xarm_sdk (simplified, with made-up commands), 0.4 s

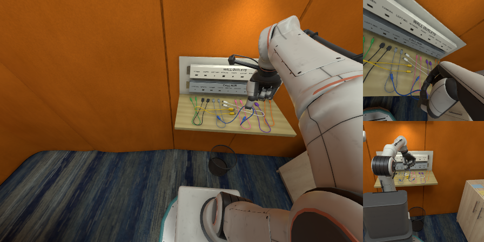R 460 -119 1042, -25 -1 -97, 84 -50 -21, 0, tips 25 58 155, 27 74 157, 9 64 89, -14 61 79, -31 59 72. Base. Camera 19 161 1418, 67 4 -74, 7 -100 0
arm.set_servo_cartesian([460.2, -118.8, 1041.9, -167.5, 7.5, 60.8])
arm.set_gripper_position(0)
arm.move_thumb(25.1, 58.3, 155.4)
arm.move_index(27.0, 74.5, 157.0)
arm.move_middle(9.1, 63.8, 89.0)
arm.move_ring(-14.2, 61.1, 79.4)
arm.move_little(-31.1, 59.4, 72.3)
base.move(0.0, 0.0, 0.0)

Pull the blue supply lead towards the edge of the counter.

arm.set_servo_cartesian([529.3, -118.7, 1106.8, -176.3, 2.1, 59.7])
arm.set_gripper_position(1)
arm.move_thumb(25.6, 68.4, 150.0)
arm.move_index(28.5, 65.2, 152.0)
arm.move_middle(9.1, 63.9, 88.9)
arm.move_ring(-14.5, 61.5, 79.1)
arm.move_little(-30.4, 59.0, 72.3)
base.move(0.0, -0.1, 0.0)
